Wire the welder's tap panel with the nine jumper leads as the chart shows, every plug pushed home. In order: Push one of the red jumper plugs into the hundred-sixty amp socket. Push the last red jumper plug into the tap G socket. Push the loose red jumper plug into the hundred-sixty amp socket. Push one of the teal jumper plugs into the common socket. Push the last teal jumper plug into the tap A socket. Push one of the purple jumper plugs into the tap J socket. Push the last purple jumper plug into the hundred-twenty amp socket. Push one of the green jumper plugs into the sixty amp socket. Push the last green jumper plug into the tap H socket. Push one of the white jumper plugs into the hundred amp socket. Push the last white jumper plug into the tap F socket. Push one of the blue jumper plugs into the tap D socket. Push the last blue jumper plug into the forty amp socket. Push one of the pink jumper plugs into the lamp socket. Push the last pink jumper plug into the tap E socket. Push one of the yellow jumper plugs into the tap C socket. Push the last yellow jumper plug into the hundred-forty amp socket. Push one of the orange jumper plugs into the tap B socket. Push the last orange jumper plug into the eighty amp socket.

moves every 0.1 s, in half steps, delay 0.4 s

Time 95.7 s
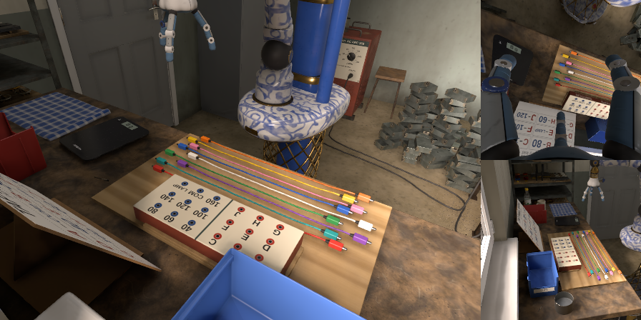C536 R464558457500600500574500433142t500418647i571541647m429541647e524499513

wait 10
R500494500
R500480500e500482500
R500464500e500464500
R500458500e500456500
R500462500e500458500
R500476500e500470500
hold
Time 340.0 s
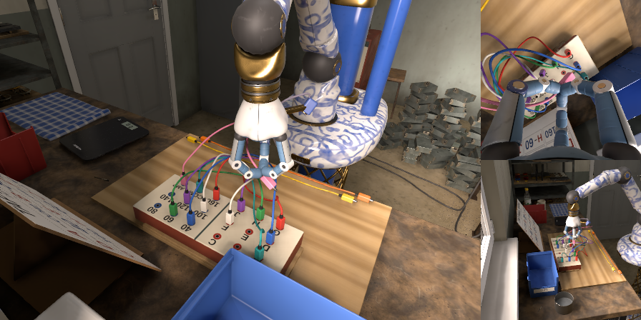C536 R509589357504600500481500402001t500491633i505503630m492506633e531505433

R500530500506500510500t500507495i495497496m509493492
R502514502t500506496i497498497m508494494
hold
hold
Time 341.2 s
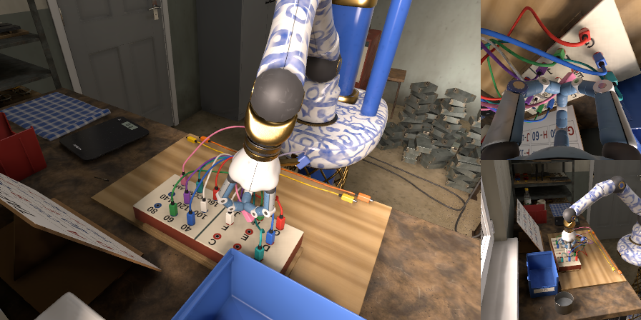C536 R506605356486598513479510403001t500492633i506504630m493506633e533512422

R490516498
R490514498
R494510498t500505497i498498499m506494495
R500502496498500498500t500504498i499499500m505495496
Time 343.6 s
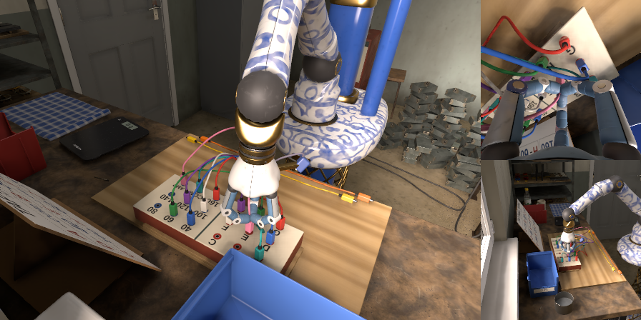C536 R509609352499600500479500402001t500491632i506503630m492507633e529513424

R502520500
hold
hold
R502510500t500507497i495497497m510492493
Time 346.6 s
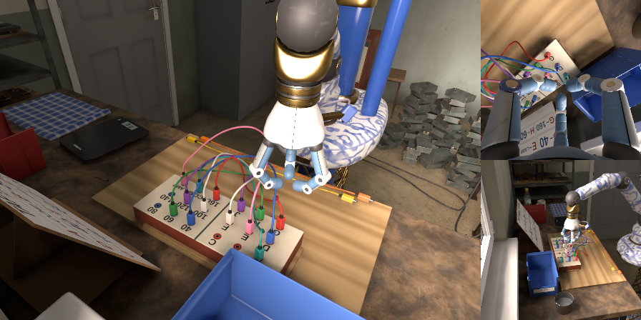C536 R525580349506600495482496402018t500483633i515509632m485509632e537504431

R574542582482492472500
R570552578482492474500
R568558576484492474500
R566566574484492476500e500494526
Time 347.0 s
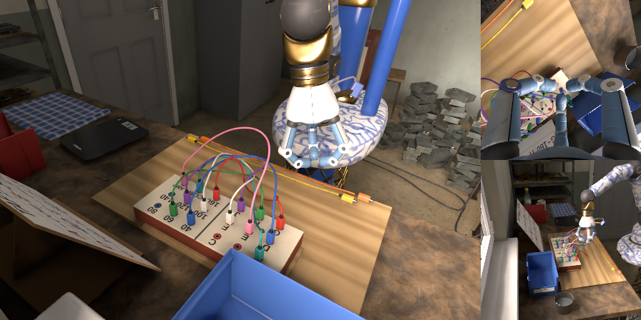C536 R541583366524595482486485402018t500483633i515509632m485509632e543492451

R560572566486492478500
R546572552490494482500
R532570536492496488500
R516558522496498494500
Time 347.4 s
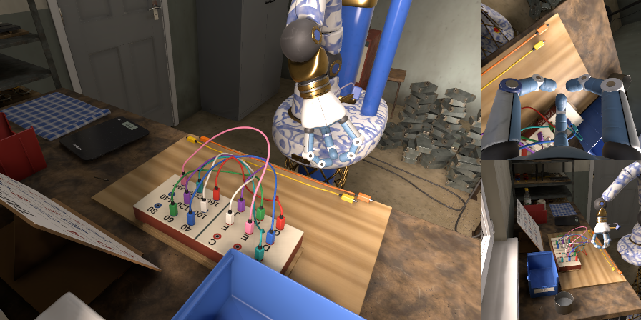C536 R557595383542586472488475404018t500483633i515509632m485509632e548489460

R506542510
R502524502
R500510500
R500504500
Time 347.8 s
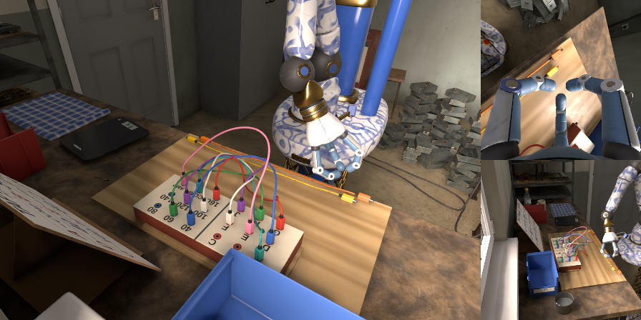C536 R564610391551580468488470405018t500483633i515509632m485509632e536492457

hold
hold
hold
R508522494
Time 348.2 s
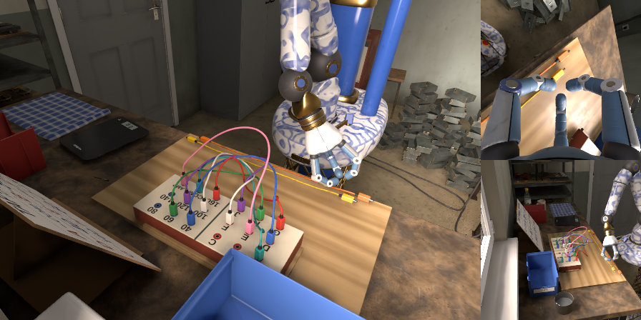C536 R565614391551580468488470405018t500483633i515509632m485509632e532494455

R514544490
R512544490500502500500
R508534494
R504526498
R500518500
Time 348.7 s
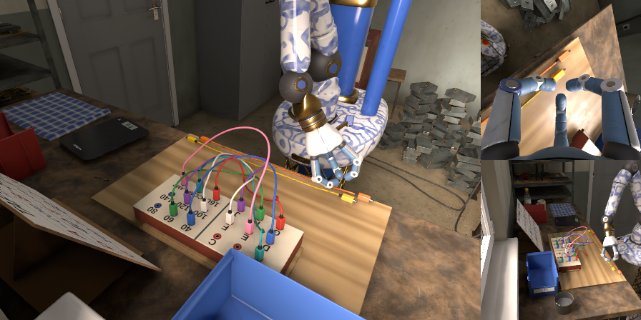C536 R566617390551580468488470405018t500483633i515509632m485509632e526498451

R500512500500500500500
R500510500m500499500
hold
hold
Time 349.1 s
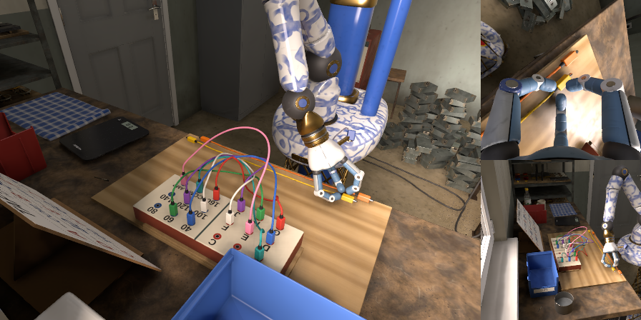C536 R567624389551580468487470405018t500483633i515509632m485509632e519504447

Rt500501501i498499500m501497500
Rt500503501i496498500m503496500
hold
Rt500504501i496498500
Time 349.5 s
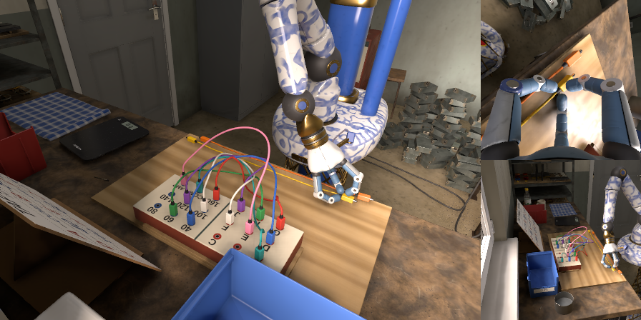C536 R568625389550580468487470405017t500485631i515509632m486510632e519504447

Rt500504501i500499500m503496500
Ri500499500m503496500
Rt500501499i498498499m501498499
Rt500504497i494496497m504495497
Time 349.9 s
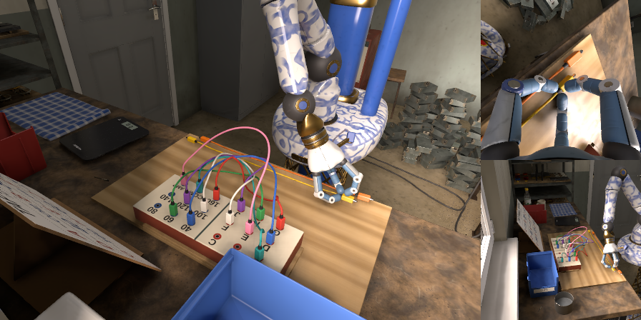C536 R568625390550580468487471405013t500487632i512508633m488509632e519504447

hold
Rm504496497
hold
hold
R500504496
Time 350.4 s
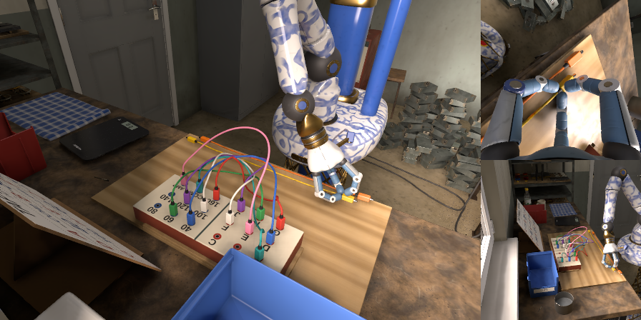C536 R568625390551580468487471405010t500488632i513507632m490508632e519504447

R500498496
R500492496
R502484498
R500476500t500504498i497499498m504497497
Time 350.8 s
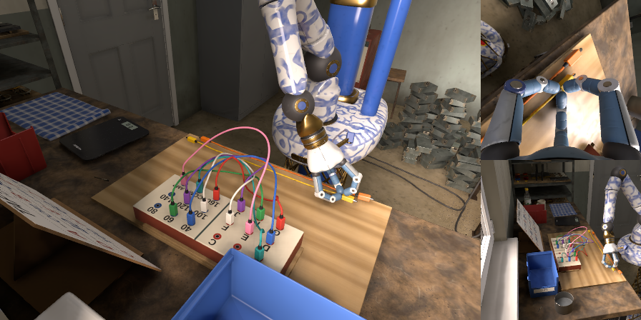C536 R567625390551580468487470405008t500489632i512506632m490507632e518504447

R500474500t500504498i497498498m505496497
R500484500t500503499i499500500m503497498
hold
Rm503497498
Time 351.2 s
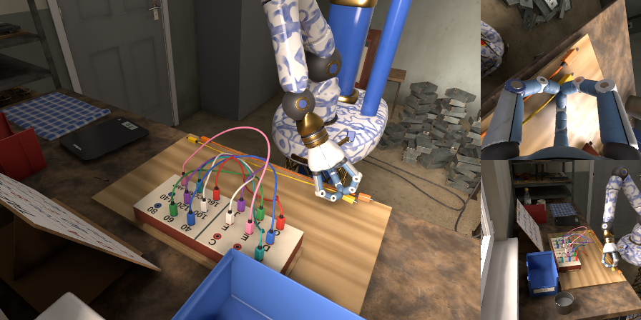C536 R568622389551580468487470405004t500490632i507504630m491506632e523501449

Ri499499500
R500498500
R500490500
R500480500t500504498i498499499m505496497
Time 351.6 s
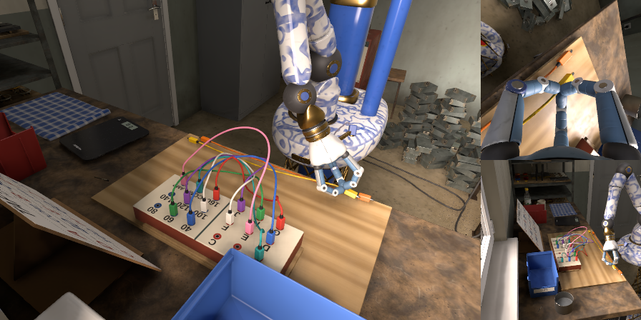C536 R567620389551580468487470405003t500491632i506504630m491506632e525499450

R498462498t500505497i497498498m506496496
R490444494502500502500m507495495
R476426486504502506500t500506497i496498498
R462412480506502510500t500506496i495497497m508494494
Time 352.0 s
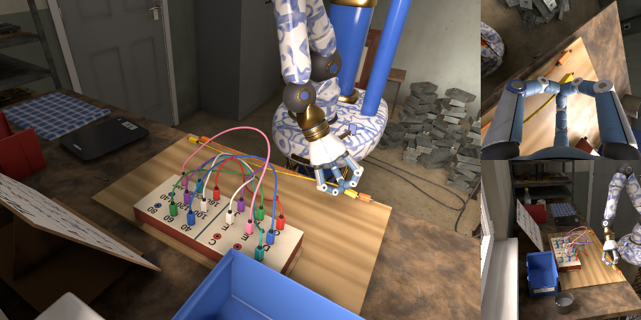C536 R567618389551580468487470405002t500491632i506503630m491506632e528498451

R452402476510502512500t500507495i494496496m509493493
R444396472512502514500t500508495i494496495m510493492
R436398468512502516500
R430406466512502516500
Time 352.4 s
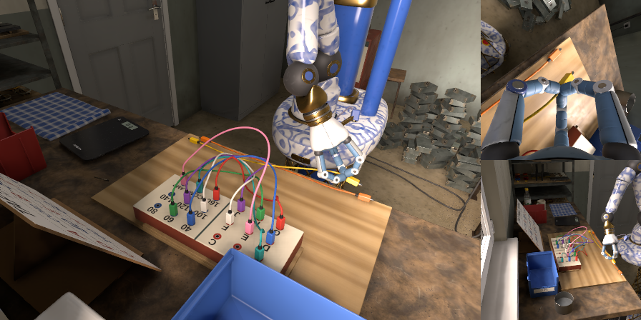C536 R564605387548582469488472405001t500491632i505504630m492506632e545490459

R418420460512502516500
R408436454512502516500
R396456450512502518500
R390474448512504518500
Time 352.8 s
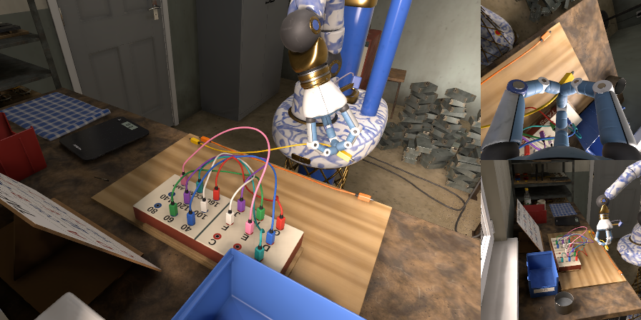C536 R551583381537590476489478403001t500492633i505504630m492507633e553488463

R388488446512504516500
R388498446510502516500i493496495
R388502446510502518500
R390508446512502518500
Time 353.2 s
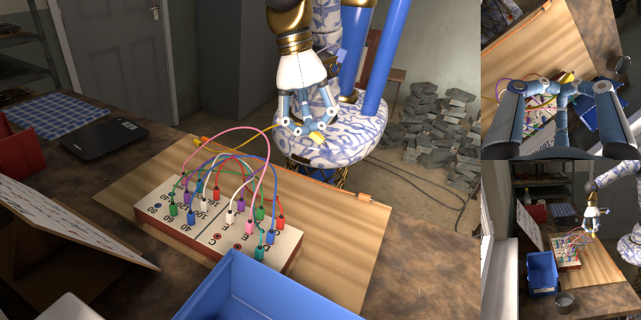C536 R530570371525595483490486402001t500492633i505504630m492507633e541492454

R400530448512502520500
R416560456514502524500
R450590474516502526500
R480612488516500524500
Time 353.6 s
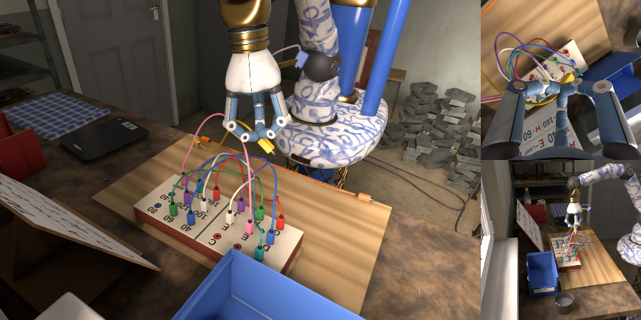C536 R502569359513599493489494401001t500492633i505504630m492507633e527504438

R496608496514500522500
R500594498510500518500
R502572500508500514500
R500548500506498510500
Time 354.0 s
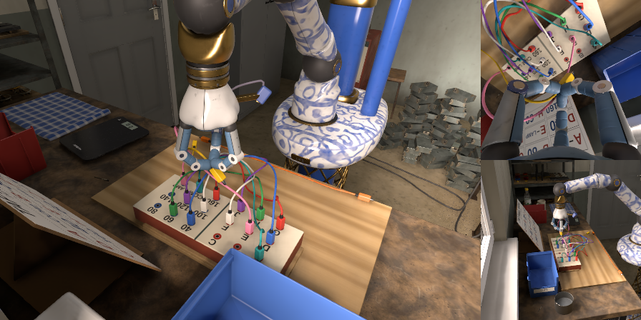C536 R490584353498600503488503401001t500492633i505504630m492507633e524515425

R500528500
R502514500500500502500t500506496i496497497m507494494
hold
hold
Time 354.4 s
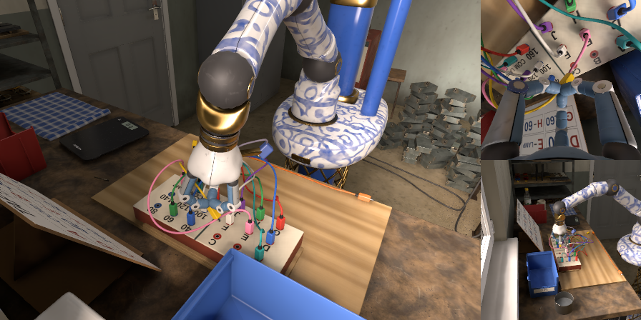C536 R490602353487598511487509401001t500492633i505504630m492507633e526519419

hold
hold
hold
R498508500496500494500
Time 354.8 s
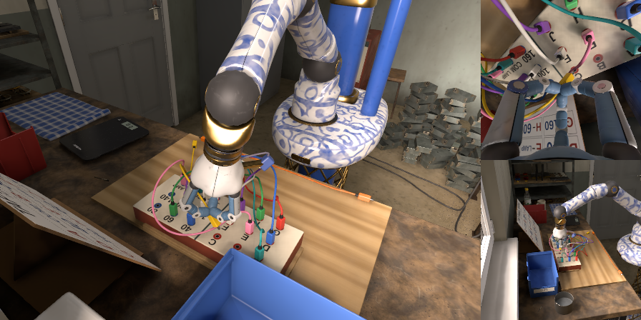C536 R490605353485598511487509401001t500492633i505504630m492507633e526520419

R494516502492500490500
R492518500
R492516498496500498500
R494514496
R494510496
R500504496498500498500
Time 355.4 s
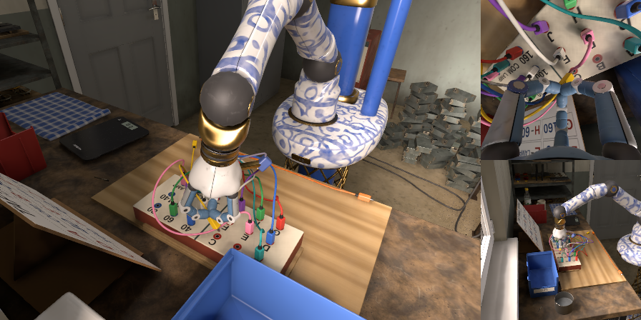C536 R489607353489599508488507401001t500492633i505504630m492507633e523520420

R508498494498500496500i495496497m508493494
R512496494496500494500t500507495i494496496m509493493
R514498492494500492500t500508495i493495495m510492492
R516498490494500492500
